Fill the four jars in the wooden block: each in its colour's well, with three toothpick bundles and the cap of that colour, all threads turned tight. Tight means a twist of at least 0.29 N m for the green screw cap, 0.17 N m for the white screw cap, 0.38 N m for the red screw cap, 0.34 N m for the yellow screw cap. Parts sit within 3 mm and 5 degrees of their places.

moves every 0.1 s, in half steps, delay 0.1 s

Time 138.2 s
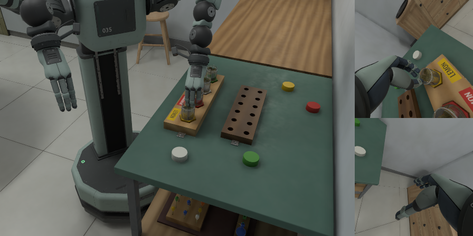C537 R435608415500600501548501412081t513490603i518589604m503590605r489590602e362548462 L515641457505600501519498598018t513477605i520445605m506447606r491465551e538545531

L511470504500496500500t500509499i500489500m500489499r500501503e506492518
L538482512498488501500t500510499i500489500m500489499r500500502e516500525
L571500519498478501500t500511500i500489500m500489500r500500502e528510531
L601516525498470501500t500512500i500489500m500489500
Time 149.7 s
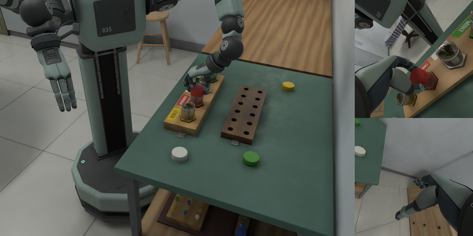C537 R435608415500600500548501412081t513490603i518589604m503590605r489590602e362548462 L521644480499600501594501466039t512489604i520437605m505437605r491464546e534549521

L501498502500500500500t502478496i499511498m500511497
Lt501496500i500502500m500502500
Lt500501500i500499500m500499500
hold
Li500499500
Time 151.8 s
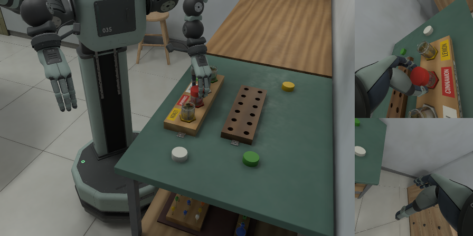C537 R435608415500600501548501412081t513490603i518589604m503590605r489590602e362548462 L522644479501600501452499588055t513495604i520427606m506427605r491466555e523534530

L501500502498410501500
L502500503500398500500
L502500503499390498500
L500498503499390498500
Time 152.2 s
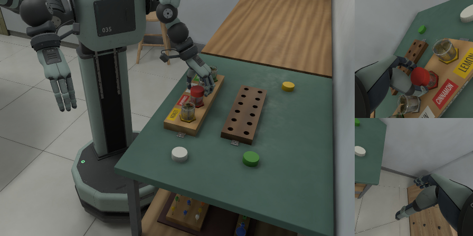C537 R434608415500600501548501412081t513490603i518589604m503590605r489590602e362548462 L522643479501600501407500535055t513495604i520427606m506427605r491466555e501534516

L501500504500390500500e476536458
L501500504500390500500
L501500504500390500500
L501500504500390500500
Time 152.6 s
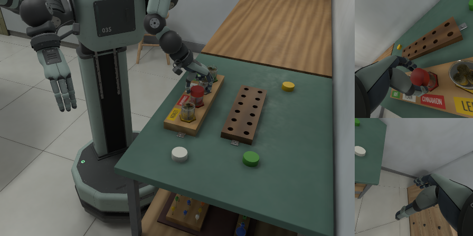C537 R435608415500600501548501412081t513490603i518589604m503590605r489590602e362548462 L522643479501600501414501449055t513495604i520427606m506427605r491466555e498542508

L499500506500390500500
L499500506500390500500
L499498506500398500500
L499500506501410502500
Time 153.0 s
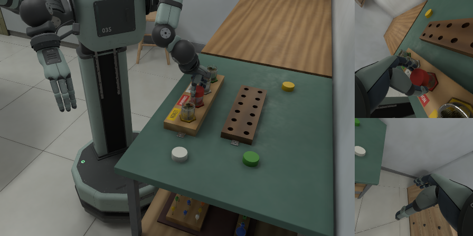C537 R434608414500600501548501412081t513490603i518589604m503590605r489590602e362548462 L522643479501600501466501406055t513495604i520427606m506427605r491466555e505551502

L499500506501438502500
L501500504500472500500
L500498503500494500500
hold
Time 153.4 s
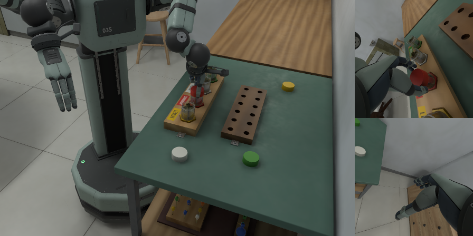C537 R435608415500600501548501412081t513490603i518589604m503590605r489590602e361548462 L522643480500600501494501400055t513495604i520427606m506427605r491466555e509555502

hold
Lt500498501i500499500
L498500501497500500500t500495501i500502500m500504500
L496498501t500494500i500504500m500505500
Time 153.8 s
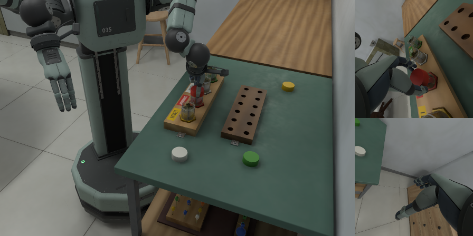C537 R434608415500600501548501412081t513490603i518589604m503590605r489590602e362548462 L522643479500600501494501400053t513493605i520427606m506428605r491466555e509555502

L497498502497500500500t500496500m500505500
L498500504t500497500i500504500m500505500
L500502503t500496500i500504500m500505500
L500502503t500501500i500505500m500505500
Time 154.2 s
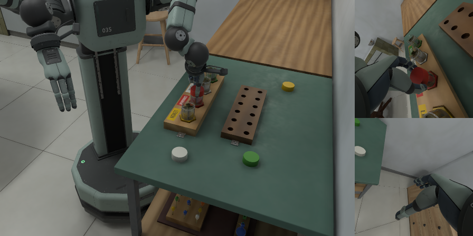C537 R434608415500600501548501412081t513490603i518589604m503590605r489590602e361548462 L521643479500600500494500400043t513489605i520432606m505434605r491466555e510554502

L500502503i500505500m500500499
L501502504500506500500t500494499i500503499m500503499
L502504503500534500500t501479497i499507499m500508498r500500498
L502502503499564498500t502467491i499513497m499514496
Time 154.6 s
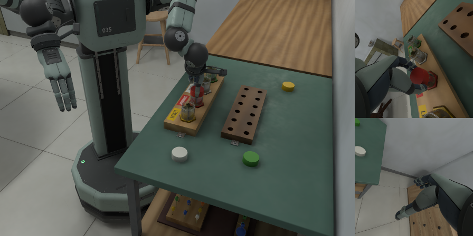C537 R435608415500600501548501412081t513490603i518589604m503590605r489590602e362548462 L521644479500600500484500401041t513489604i520435605m505435605r491466555e508554502

L501502504499588498500t503466490i499516497m499516496r500500498
L501502504500602500500t503466489i499518496m500517495r500500498
L502502503500608500500t502466489i498518496m500517495r500500498
L505502504500608500500r500500498
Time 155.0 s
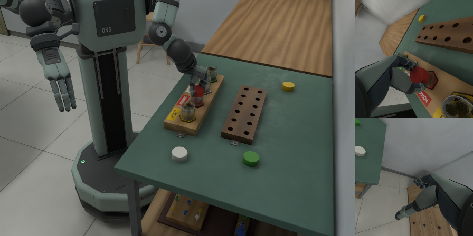C537 R434608415500600501548501412081t513490603i518589604m503590605r489590602e362548462 L521644479500600500424500434039t514487604i520435605m505436605r491466552e500545505

L504502502500608500500r500500498
L502502503500608500500
L502502503500608500500r500499498
L504504502500608500500
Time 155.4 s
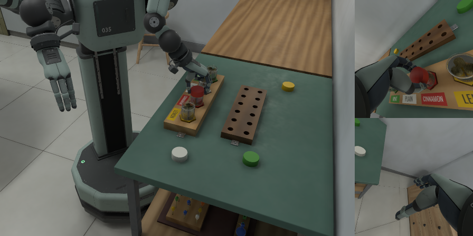C537 R434608415500600501548501412081t513490603i518589604m503590605r489590602e362548462 L522644479500600500400500507039t514487604i520435605m505436605r491466550e498537513

L502504503498608501500e561478539
L502502503500606503500t501466489r500499498
L502504503500596500500
L501502502500586500500
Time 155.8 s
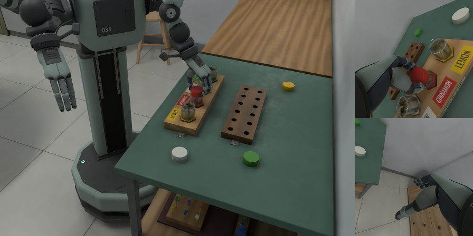C537 R435608415500600501548501412081t513490603i518589604m503590605r489590602e362548462 L522644479500600500432500574039t514487604i520435605m505436605r491464547e514533523

L501502502500580500500
L501502502500580500500
L502502503500580500500
L501504502501588502500
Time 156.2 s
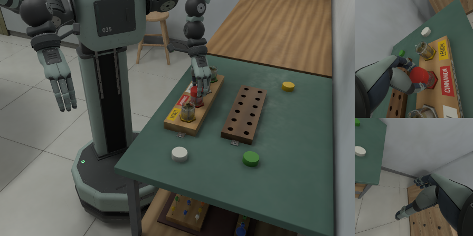C537 R435608415500600501548501412081t513490603i518589604m503590605r489590602e362548462 L522644479500600501484500599039t513487604i520435605m505436605r491464547e537539540

L500504503501600502500e571554562
L500502503500606500500
L500502503500608500500
L500502503501610502500
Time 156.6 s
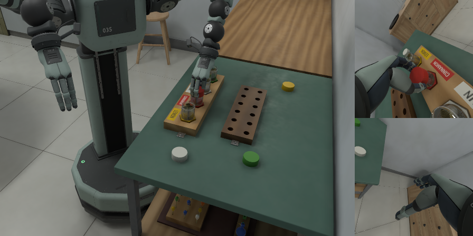C537 R435608415500600500548501412081t513490603i518589604m503590605r489590602e362548462 L521645479501600500554499584039t513487604i520435605m505436605r491464547e547547548

L500502503501610502500t500466489
L500502503502610499500
L500502503502608499500
L499502506502602499500
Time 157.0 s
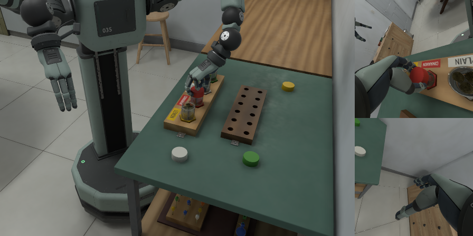C537 R435608415500600500548501412081t513490603i518589604m503590605r489590602e362548462 L521645479501600500598499521038t517487604i519435605m504437605r491464547e543549534

L499502506502592499500
L500502507503566500500t491466489i500519496
L502502509503534500500t487467489
Lt484467489m503514495
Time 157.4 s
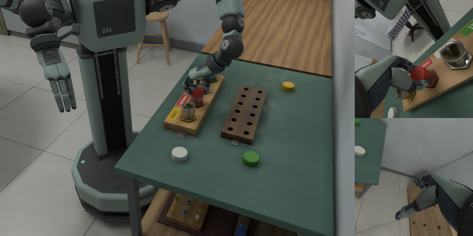C537 R434608414500600501548501412081t513490603i518589604m503590605r489590602e361548462 L521645478500600500597500476037t524486604i518435605m502439605r491464547e536549523

Lt483466488
Lt485467489i500518496
L502502509502496499500t493484497i500509499m501507498
L502502509502486499500t501500500i499500500m500501500
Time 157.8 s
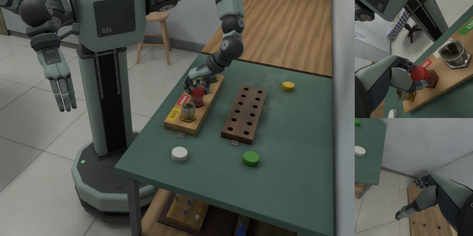C537 R434608414500600501548501412081t513490603i518589604m503590605r489590602e361548462 L521645478500600499597499478037t524486604i519434605m503439605r491464547e536549524

L502502509502480499500t500501500i500499500m500499500
L503502508502478499500
L502500506503480500500t500499500i500499500m500499500
L502498503501486502500t501500500i500498500m500499500
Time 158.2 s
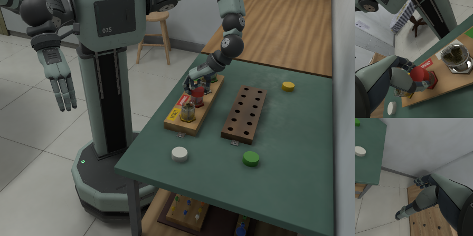C537 R435608415500600501548501412081t513490603i518589604m503590605r489590602e361548462 L521645479500600500600500492042t523489604i519433605m502436605r491464547e538549527

L501486502500492500500t500504500i500495500m500495500r500500501
L502468503t494508500i501492500m501490500r500501504
L514462509500486500500t492509500i501490500m502488500r500501504
L536472518500468500500t492507500i501492500m503491500r500501505e525492551
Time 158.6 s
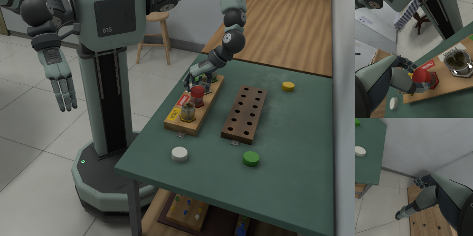C537 R435608414500600501548501412081t513490603i518589604m503590605r489590602e362548462 L522640480500600500600500499057t519496604i519424605m503427605r491465550e539546532

L570490531500444500500t495503500i501497500r500501504e544504577
L602506544500420500500t497501500r500501504
L620516551500402500500t498500500i500502500
L624518553500398500500
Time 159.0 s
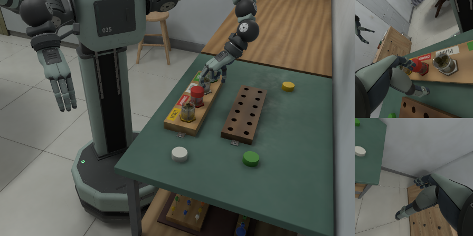C537 R435608415500600501548501412081t513490603i518589604m503590605r489590602e361548462 L541640487500600500586500551064t514499604i520422605m505423605r491466555e549548552

L624516553500398500500
L624514553500398500500
L622516551502396499500
L622516551502396499500e505528568
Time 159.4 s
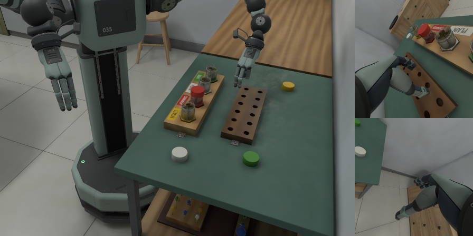C537 R435608415500600500548501412081t513490603i518589604m503590605r489590602e362548462 L568644498499600500528500596063t513499604i520423605m505422605r491466555e553554573

L622516551500398500500e500512537
L621516553500398500500e493484490
L622514551502398499500e494478465
L621514550502398499500
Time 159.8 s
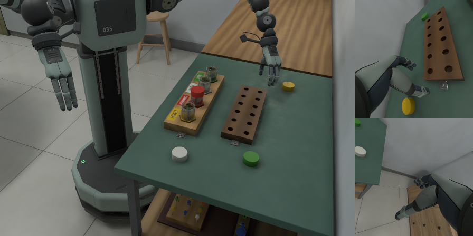C537 R435608415500600500548501412081t513490603i518589604m503590605r489590602e362548462 L594648510498600501455499589063t513499604i520423605m505422605r491466555e552553575

L613514546500406497500
L597514540499418498500
L566522529500442500500
L532532513500472500500
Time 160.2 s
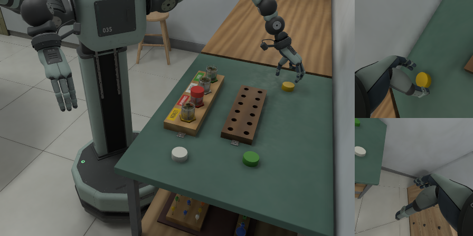C537 R435608415499600500548501412081t513490603i518589604m503590605r489590602e362548462 L614652518498600500413499549063t513499604i520423605m505422605r491466555e555557569

L508528504502490499500
hold
hold
hold
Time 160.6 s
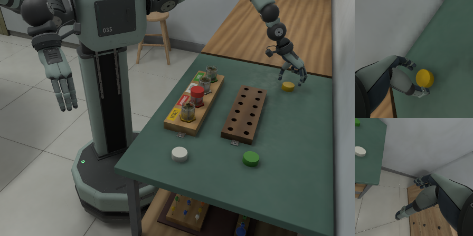C537 R435608415500600500548501412081t513490603i518589604m503590605r489590602e362548462 L615656518499600500411499545063t513499604i520423605m505422605r491466555e556560567

hold
hold
L496498498
hold
L496496501
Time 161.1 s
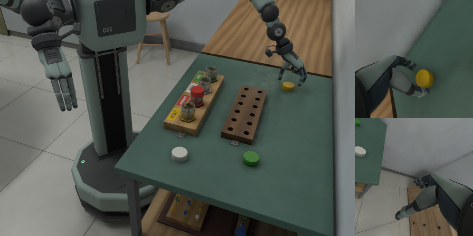C537 R435608415500600500548501412081t513490603i518589604m503590605r489590602e362548462 L615656518499600500411499545063t513499604i520423605m505422605r491466555e556560567

hold
hold
L497506502t499498500i500501500m500502500
L497512502t499495500i500504500m500505500
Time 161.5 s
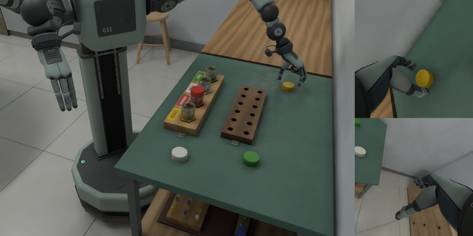C537 R435608415500600500548501412081t513490603i518589604m503590605r489590602e362548462 L615656518499600500411499545063t513499604i520423605m505423605r491466555e556560567

L497516502t500495500i500504500m500505500
L498518501499500498500t500495500i500504500m500505500
L498516501t500495500i500504500m500505500
L498512501t500495500i500504500m500505500
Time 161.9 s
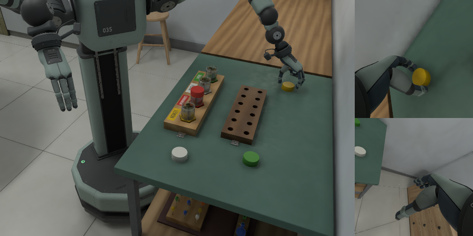C537 R435608415500600500548501412081t513490603i518589604m503590605r489590602e362548462 L615660518499600500411499545051t513493604i520428605m505429605r491466555e557562566

L498506501t500496500i500505500m500505500
L498504501t500496500i500505500m500505500
Lt500496500i500505500m500505500
L497500502t500501500i500505500m500499500
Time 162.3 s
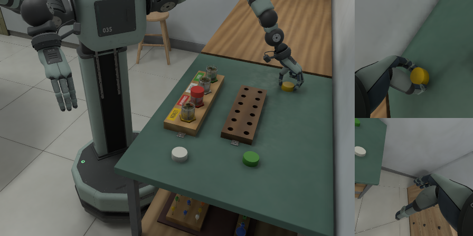C537 R435608415500600500548501412081t513490603i518589604m503590605r489590602e362548462 L615661518500600500411500545043t513490605i520433605m505434605r491466555e558563566

Lt500495500i500502500m500502500
L498496501t501481497i499507499m500508498r500500498
L497480500t503468492i499513497m500515496
L489462496500498500500t503466490i498517497m500516495r500500497
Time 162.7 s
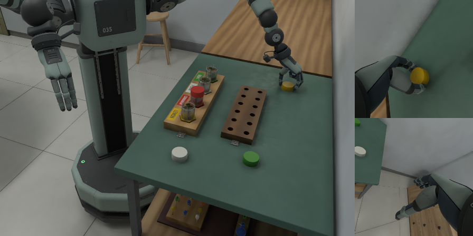C537 R435608415499600500548501412081t513490603i518589604m503590605r489590602e362548462 L615660518499600500411499545040t513487604i520434605m505435605r491466554e557562566

L457458479500492500500t503466489i498519496m500518494
L422462461500484500500r500500498e482460479
L397466444500478500500r500500498
L385470438500476500500r500500498
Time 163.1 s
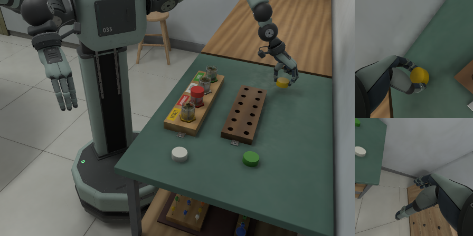C537 R435608415500600500548501412081t513490603i518589604m503590605r489590602e362548462 L601652511499600500407500536039t513487604i520435606m505435605r491466551e553554563

L381472436502476499500
L381472436500474500500r500499498
L381472436500474500500
L381472436501474502500
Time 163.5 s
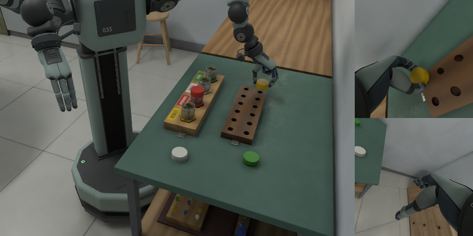C537 R435608415499600501548501412081t513490603i518589604m503590605r489590602e362548462 L577646497500600500402500519039t513487604i520435606m505435605r491465549e544545543

L381472436500474503500r500499498
L381472436498474501500
L381472436500474500500
L384472437500474500500
